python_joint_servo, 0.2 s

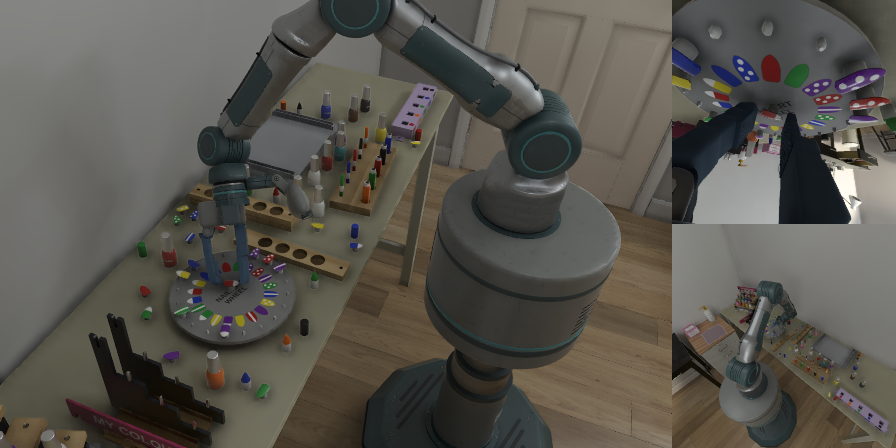R joints -35 51 97 49 58 -137, 364 434 854, -54 41 -74, -67 -73 8, 34. Torso joints 189. Base. Camera -248 969 1672, 46 -61 -64, -78 -63 5
arm.servo_j([-0.618, 0.894, 1.701, 0.863, 1.017, -2.399])
arm.gripper.move(0.034)
torso.move(0.189)
base.move(0.000, 0.000, 0.000)

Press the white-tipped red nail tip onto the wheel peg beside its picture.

arm.servo_j([-0.618, 0.852, 1.714, 0.849, 1.036, -2.373])
